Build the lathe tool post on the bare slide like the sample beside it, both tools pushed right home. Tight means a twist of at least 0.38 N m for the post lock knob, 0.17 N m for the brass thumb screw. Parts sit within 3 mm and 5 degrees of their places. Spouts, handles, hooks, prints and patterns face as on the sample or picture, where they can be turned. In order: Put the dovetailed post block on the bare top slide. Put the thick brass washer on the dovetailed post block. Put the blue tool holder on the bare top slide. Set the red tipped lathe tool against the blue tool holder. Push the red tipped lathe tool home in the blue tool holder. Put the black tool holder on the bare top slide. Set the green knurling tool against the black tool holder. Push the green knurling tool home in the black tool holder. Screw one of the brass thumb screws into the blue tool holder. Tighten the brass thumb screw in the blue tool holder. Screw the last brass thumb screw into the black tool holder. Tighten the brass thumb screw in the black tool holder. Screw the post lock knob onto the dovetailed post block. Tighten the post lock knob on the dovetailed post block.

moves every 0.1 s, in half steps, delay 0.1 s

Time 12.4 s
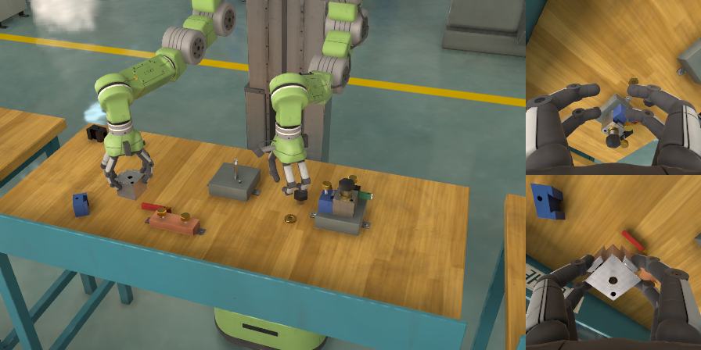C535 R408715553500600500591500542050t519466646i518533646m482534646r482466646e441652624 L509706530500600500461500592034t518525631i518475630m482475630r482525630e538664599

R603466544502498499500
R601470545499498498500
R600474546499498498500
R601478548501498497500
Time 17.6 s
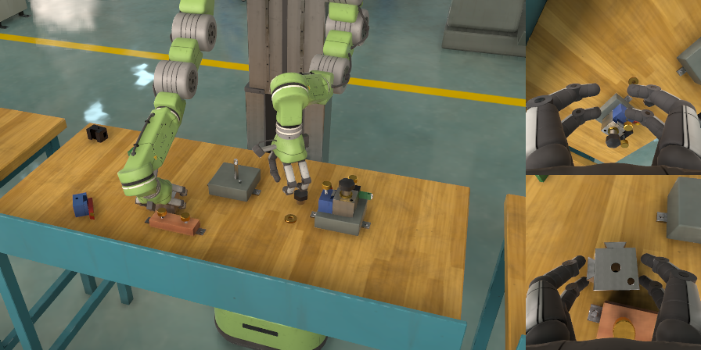C535 R424741564507574566599500489078t518453647i518547647m482547647r482453647e437662591 L509706530500600500461500592034t518525631i518475630m482475630r482525630e538664599

hold
R499500506
hold
hold
R501496502
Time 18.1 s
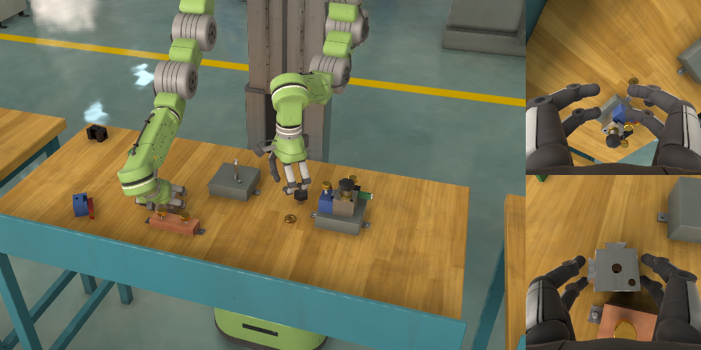C535 R424741564507574566599500489078t518453647i518547647m482547647r482453647e437663591 L509706530500600500461500592034t518525631i518475630m482475630r482525630e538664599

hold
R501498502t500503500i500498500m500498500r500503500
Rt500509500i500492500m500492500r500508500
R501502502t500512500i500489500m500489500r500512500
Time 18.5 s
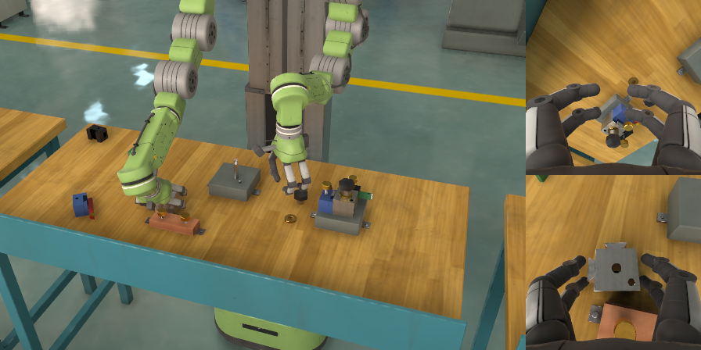C535 R424741564507574566599500489076t518455647i518547647m482547647r482454647e437662591 L509706530500600500461500592034t518525631i518475630m482475630r482525630e538664599

Rt500512500i500489500m500488500r500512500
R499502503t500499500i500488500m500488500r500512500
Rt500506499i500490499m500490499r500510499
Rt500522495i500470492m500470492r500530492
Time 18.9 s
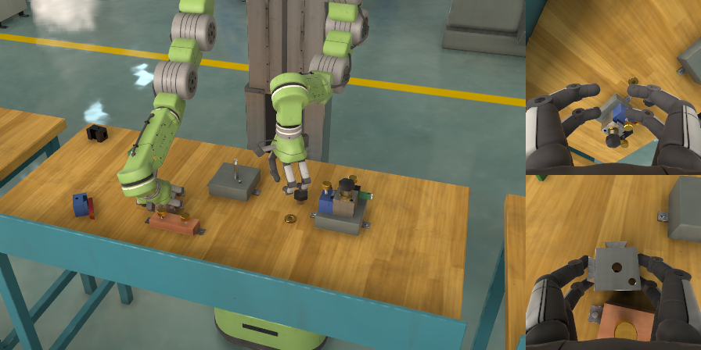C535 R424742564507574566599500489062t518461647i518539647m482539647r482462647e437663591 L509706531500600500461500592034t518525631i518475630m482475630r482525630e538664599

Rt500536488i500453481m500453481r500547481
Rt500539486i500449477m500449477r500552477
R501498502
R499488503498500501500t501537486
R499476503494502501500
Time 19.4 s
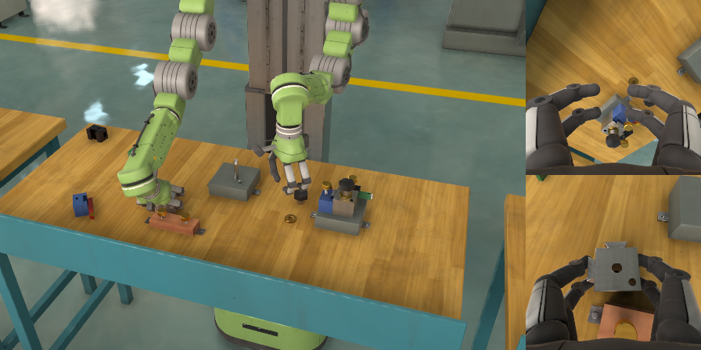C535 R423742564507574566599500489058t518463646i518537647m482537647r482463646e437663591 L509706531500600500461500592034t518525631i518475630m482475630r482525630e538664599

R495466503485510502500i500449477m500449477
R493462507476516503500
R491460508474522504500e499496559 Le498502497
R490464506475526506500
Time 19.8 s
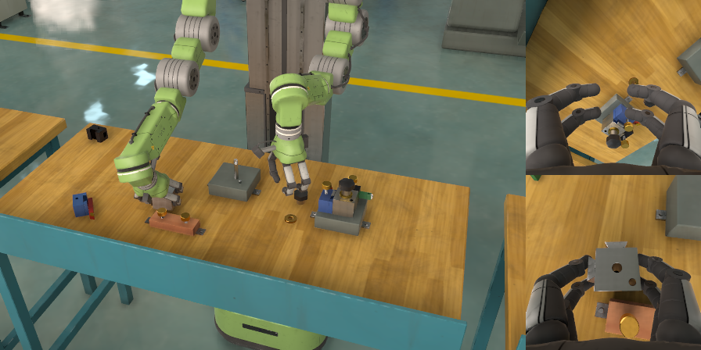C535 R423738564509579560599500485058t519464646i518537647m482537647r482463646e437664600 L509707530500600500461500592034t518525631i518475630m482475630r482525630e538664599

R487472506475528506500
R486484508476526508500
R485484507478526509500
R486484508478526509500
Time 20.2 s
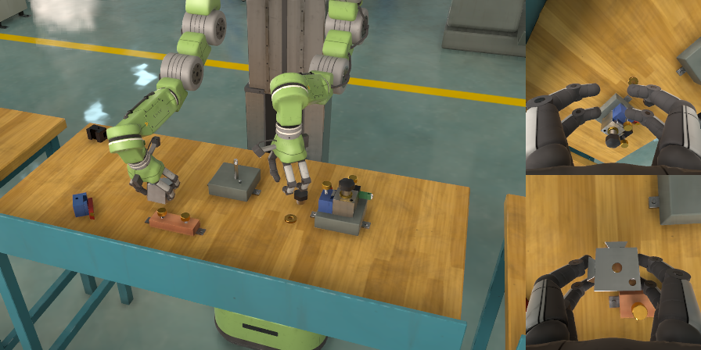C535 R420733566515591539593500464058t519464646i518537647m482537647r482463646e438667613 L509706531500600500461500592034t518525631i518475630m482475630r482525630e538664599

R486486511479528511500
R486488511478528514500
R486488511478526514500
R486488511481526514500
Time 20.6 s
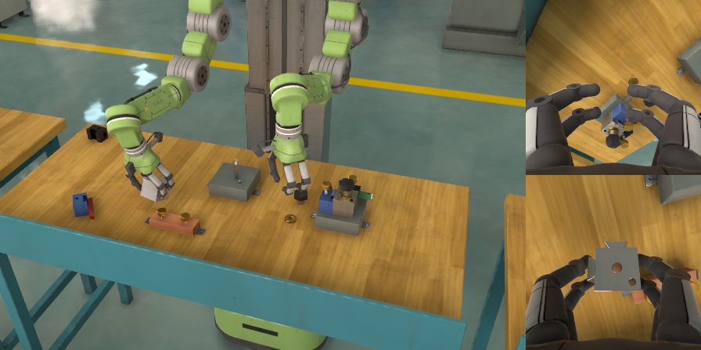C535 R417732567514596523586500448058t519464646i518537647m482537647r482463646e441674624 L509706530500600500461500592034t518525631i518475630m482475630r482525630e538664599

R485490510482526516500
R486492508480526517500
R489494509481526519500
R489492509483528518500
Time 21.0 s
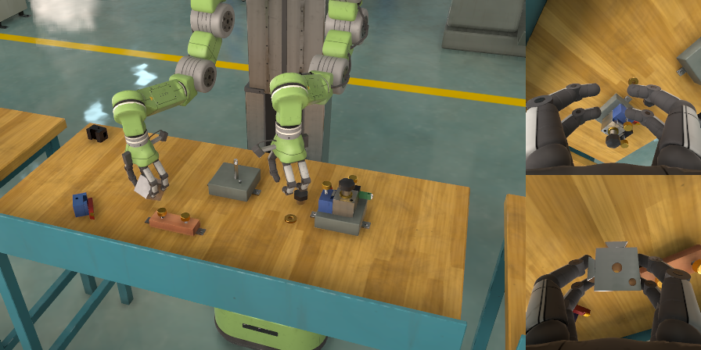C535 R413732569504600505572500431058t519464646i518537647m482537647r482463646e445679634 L509706530500600500461500592034t518525631i518475630m482475630r482525630e538664599

R490492511484528520500
R490492511484526520500
R492494510485526521500
R493494507486526523500
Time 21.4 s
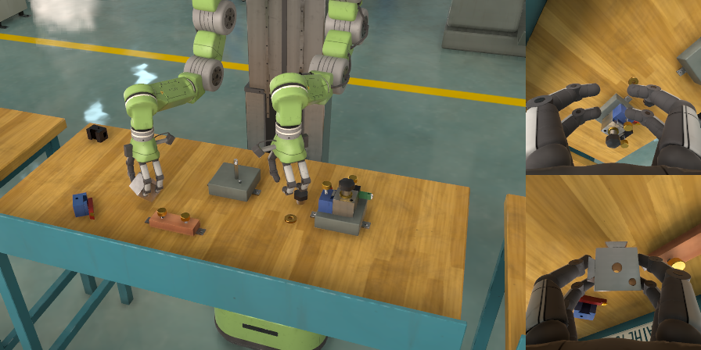C535 R410732570492600494559500419058t519464646i518537647m482537647r482463646e449682643 L509706530500600500461500592034t518525631i518475630m482475630r482525630e538664599

R494496506488526522500
R494496506488526522500
R497496507489528524500
R497496507492528524500
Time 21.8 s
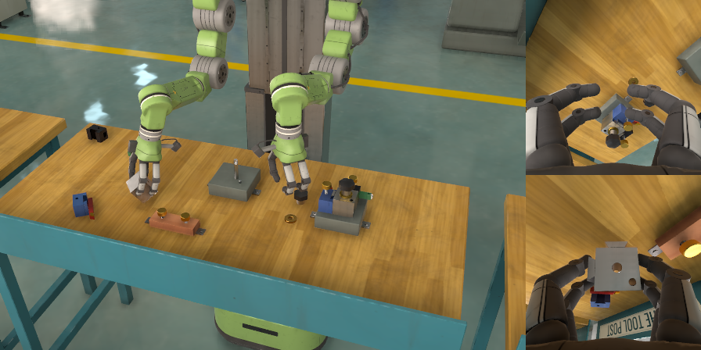C535 R407733571472595488540500408058t519464646i518537647m482537647r482463646e452684650 L509706530500600500461500592034t518525631i518475630m482475630r482525630e538664599

R498498504493526526500
R499500503494526525500
R502500503494526525500
R501500502494526525500
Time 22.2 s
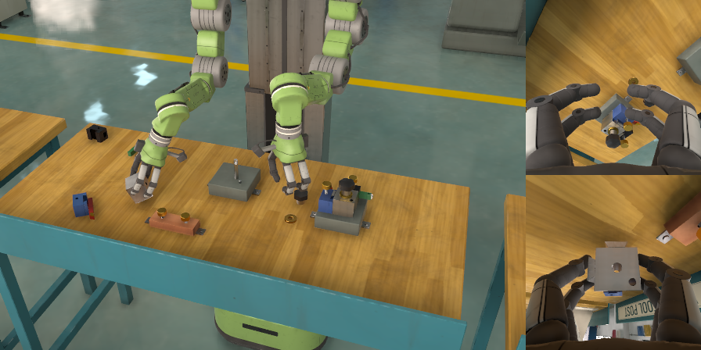C535 R406734571453588491521501402058t519464646i518537647m482537647r482463646e452685652 L509706530500600500461500592034t518525631i518475630m482475630r482525630e538664599

R504504502496522528500
R504506502497516530500
R506512501497508530500
R506514501496502528500
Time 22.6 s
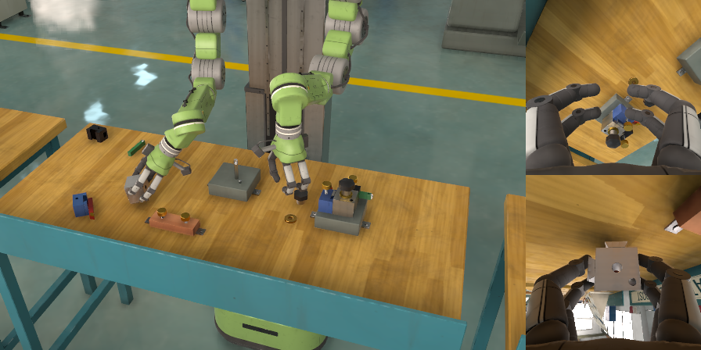C535 R405736572435576498504501400058t519464646i518537647m482537647r482463646e451686650 L509706530500600500461500592034t518525631i518475630m482475630r482525630e538664599

R505512504499500517500
R502506503
hold
R504496502498500501500t499536487i501449477m501449477r501551477
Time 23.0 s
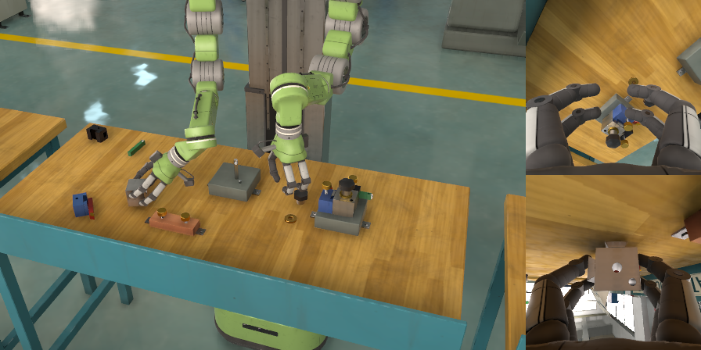C535 R405739572426567498503500400058t519464646i518537647m482537647r482463646e451687650 L509706530500600500461500592034t518525631i518475630m482475630r482525630e538664599

Ri501449477m501449477r501551477
Ri501449477m501449477r501551477
R501500502t500528492i501459486m501459486r501540486
Rt500510499i500485498m500485498r500515498
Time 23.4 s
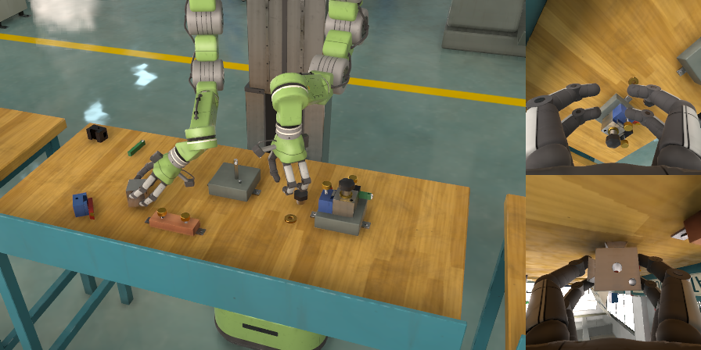C535 R405739572426567498503500400058t518464646i518537647m482537647r482463646e451687650 L509706530500600500461500592034t518525631i518475630m482475630r482525630e538664599

Rt500499500i500501500m500500501r500500501
Rt500499500i500501500m500501500r500499500
Rt500498500i500501500m500501500r500498500
Rt500498500i500501500m500501500r500498500
Rt500495500i500504500m500504500r500495500
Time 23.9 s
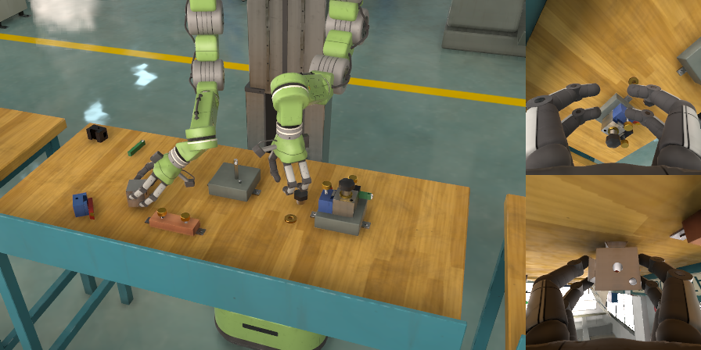C535 R405739571425567497503500400063t518461646i518540647m482540647r482461647e451687649 L509706530500600500461500592034t518525631i518475630m482475630r482525630e538664599

Rt500491500i500509500m500509499r500491500
Ri500507499m500507499
hold
Ri500501500m500501500
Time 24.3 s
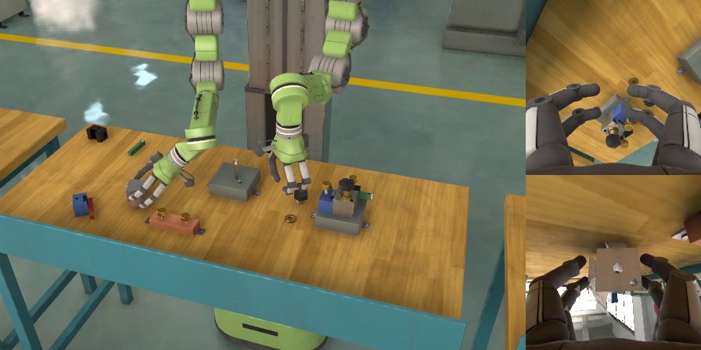C535 R405740572426567497503500400078t518453646i518547647m482547647r482454647e451687650 L509706531500600500461500592034t518525631i518475630m482475630r482525630e538664599

hold
R499500503501500497500
R498498501501500490500
R498496501501500483500
R498494501500500474500
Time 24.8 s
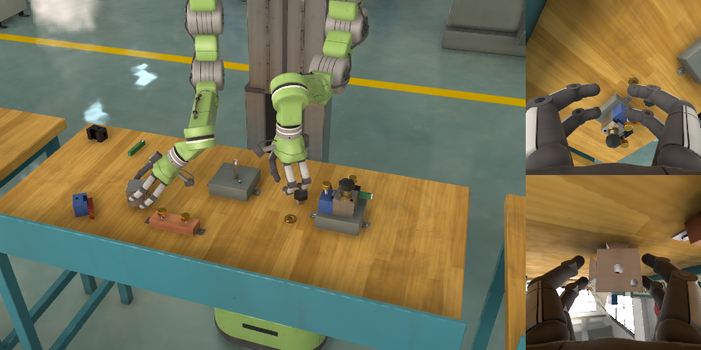C535 R405740572428569498503500400081t518452646i518548647m482548647r482452647e451687650 L509706530500600500461500592034t518525631i518475630m482475630r482525630e538664599

R497496502500500467500
R494496501502500461500
R494494501502500461500
R494494501502500461500
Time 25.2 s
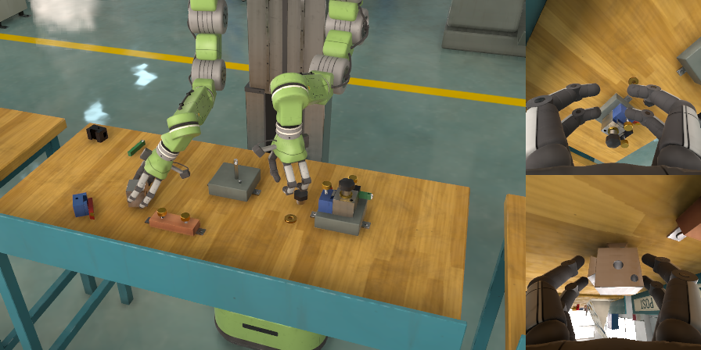C535 R405740572445584498503500400081t518452646i518548647m482548647r482452647e451686649 L509706531500600500461500592034t518525631i518475630m482475630r482525630e538664599

R494496501502500461500
R494496501502500461500
R494498501502500461500
R494498501500502462500
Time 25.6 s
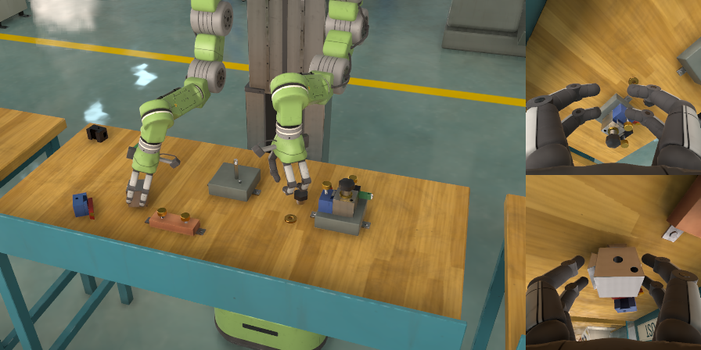C535 R404739572471596499504500400081t518452646i518548647m482548647r482452647e450685644 L509706530500600500461500592034t518525631i518475630m482475630r482525630e538664599

R494498501502502461500
R494498501503500463500
R494498501503500463500
R494498501502500461500
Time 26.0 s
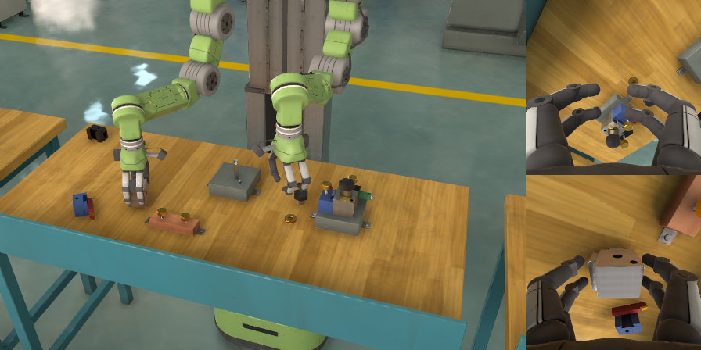C535 R404739572499600500503500400081t518452646i518548647m482548647r482452647e445684637 L509706531500600500461500592034t518525631i518475630m482475630r482525630e538664599

R494498501502500461500
R494498501500500462500
R494500501500500462500
R494502501502500461500
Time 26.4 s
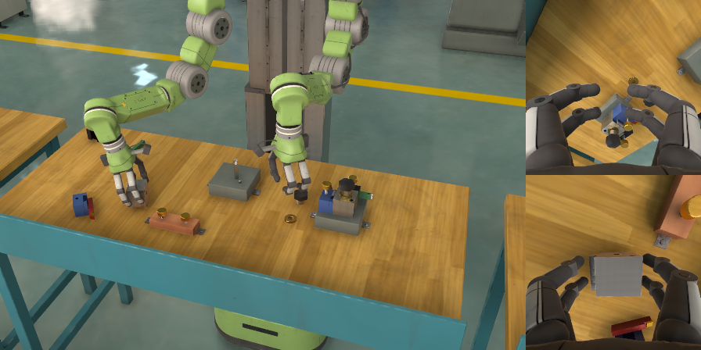C535 R403739572527596501503500400081t518452646i518548647m482548647r482452647e436681630 L509706530500600500461500592034t518525631i518475630m482475630r482525630e538664599

R496500500503500463500
R497500502503500463500
R497502502501500464500
R497500502500500469500
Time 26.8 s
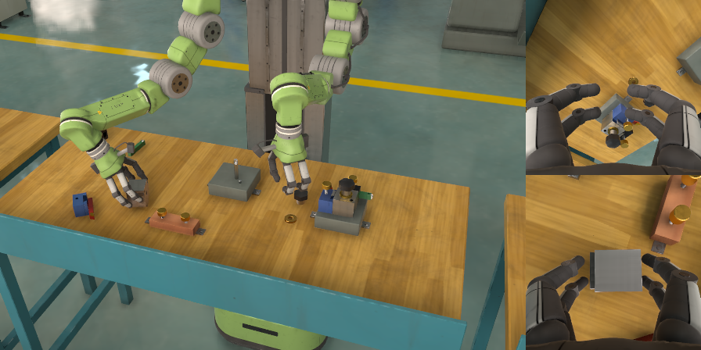C535 R403739572550587502503500400081t518452646i518548647m482548647r482452647e425677623 L509706531500600500461500592034t518525631i518475630m482475630r482525630e538664599

R498500501501500478500
R499498503500500488500
hold
R504498502500500500500
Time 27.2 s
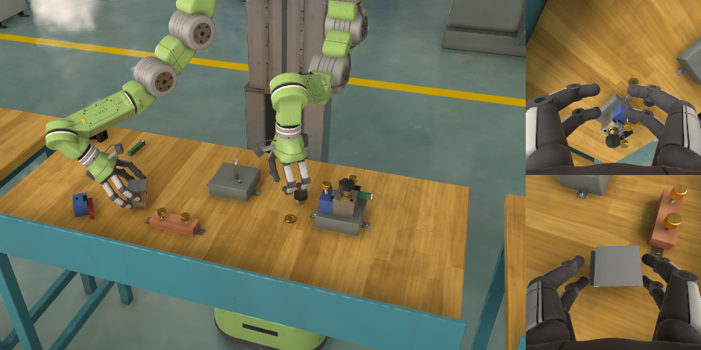C535 R402739572567574502503500400081t518452646i518548647m482548647r482452647e417673619 L509706531500600500461500592034t518525631i518475630m482475630r482525630e538664599

hold
Rt500503500i500498500m500497500r500502500
R500498500t500509500i500492500m500492500r500508500
Rt500512500i500488500m500488500r500511500
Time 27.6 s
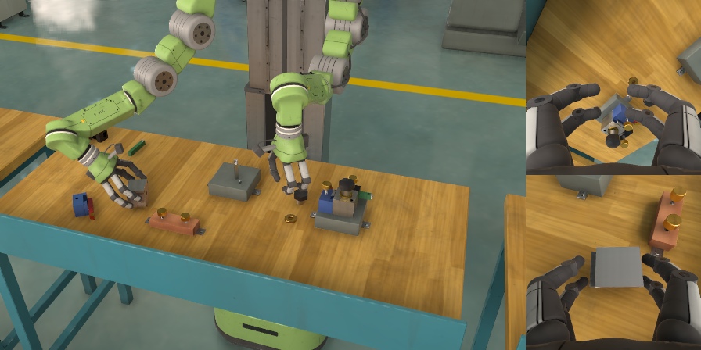C535 R402739572567574502503500400080t518452646i518548647m482548647r482452647e417673619 L509706531500600500461500592034t518525631i518475630m482475630r482525630e538664599

Rt500510500i500488500m500488500r500512500
Rt500511500i500488500m500488500r500512500
Rt500505499i500491499m500491499r500508499
Rt500520495i500471492m500471492r500528492
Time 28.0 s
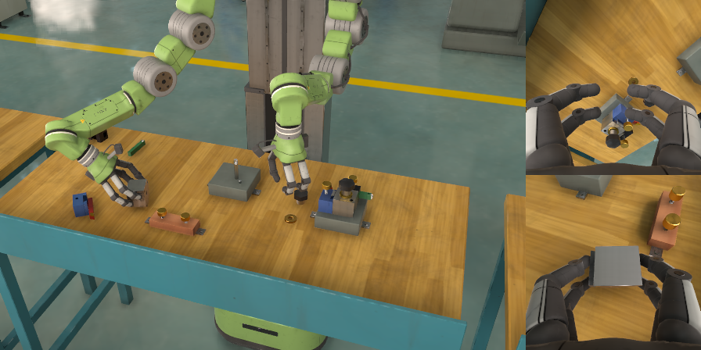C535 R402739571567574502503500400060t518463647i518539647m482539647r482463647e417673618 L509706531500600500461500592034t518525631i518475630m482475630r482525630e538664599

R504500502t500533489i500453482m500453482r500546482
Rt501537486i500448477m500448477r500551477
hold
R503498501
Rt500536487
hold
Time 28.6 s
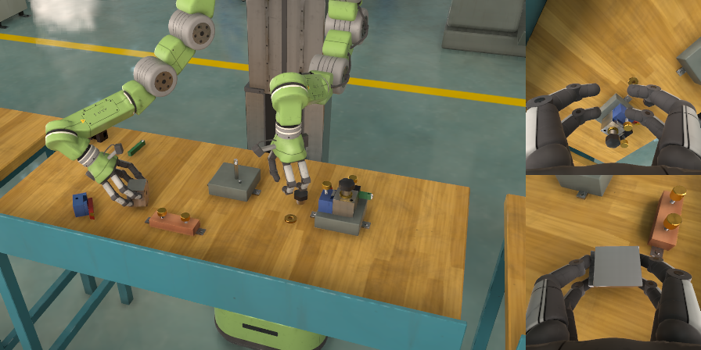C535 R402739572567574502503500400058t519464646i518538646m482538646r482464646e417673618 L509706531500600500461500592034t518525631i518475630m482475630r482525630e538664599

hold
R503490501500500507500
R503480501500500514500
R504474500499498524500
R507470500497494533500
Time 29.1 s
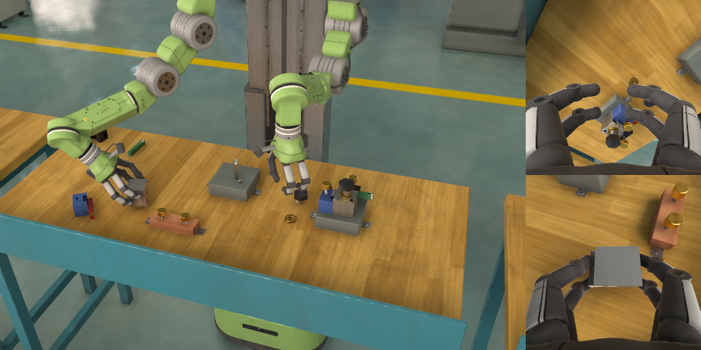C535 R402739572563577502503500400058t518464646i518538646m482538646r482464646e420674620 L509707530500600500461500592034t518525631i518475630m482475630r482525630e538664599

R510474501497492537500
R507470500497490537500
R506476501496490535500
R506484501495492536500
